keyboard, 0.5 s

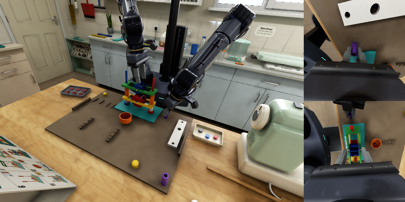R -31 289 617, 17 98 -8, -42 0 -91, 46. L 108 448 564, -24 95 20, -64 0 -76, 20. Base. Camera 491, 4 56 83, 100 -7 0

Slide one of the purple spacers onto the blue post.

R> a41 r42 w6 i1 q18 j3 L> r1 s1 x20
